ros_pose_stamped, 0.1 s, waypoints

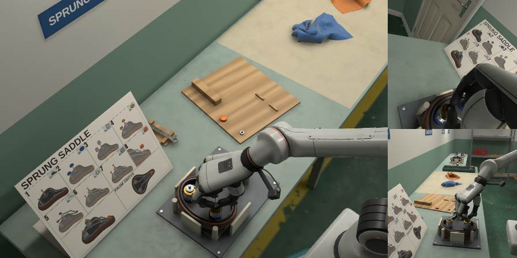R 428 237 118, 2 3 -100, 71 70 3, 0, tips 23 52 154, 27 81 157, 9 63 106, -13 58 95, -30 57 85. Base. Camera 9 748 1256, 44 -45 -77, -72 -70 -1
pose: {position: {x: 0.4278, y: 0.2368, z: 0.1179}, orientation: {x: 0.385, y: 0.923, z: 0.017, w: 0.004}}
gripper: {position: 0.0000}
thumb: {thumb_x: 0.0233, thumb_y: 0.0520, thumb_z: 0.1539}
index: {index_x: 0.0269, index_y: 0.0811, index_z: 0.1566}
middle: {middle_x: 0.0091, middle_y: 0.0635, middle_z: 0.1058}
ring: {ring_x: -0.0135, ring_y: 0.0577, ring_z: 0.0945}
little: {little_x: -0.0299, little_y: 0.0566, little_z: 0.0847}
base: {forward: 0.0000, left: 0.0000, turn_left: 0.000}

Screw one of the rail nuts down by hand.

pose: {position: {x: 0.4274, y: 0.2366, z: 0.1177}, orientation: {x: 0.389, y: 0.921, z: 0.017, w: 0.005}}
gripper: {position: 0.0008}
thumb: {thumb_x: 0.0263, thumb_y: 0.0500, thumb_z: 0.1539}
index: {index_x: 0.0258, index_y: 0.0831, index_z: 0.1566}
middle: {middle_x: 0.0091, middle_y: 0.0625, middle_z: 0.1049}
ring: {ring_x: -0.0135, ring_y: 0.0577, ring_z: 0.0939}
little: {little_x: -0.0292, little_y: 0.0567, little_z: 0.0840}
base: {forward: -0.0002, left: 0.0001, turn_left: 0.000}
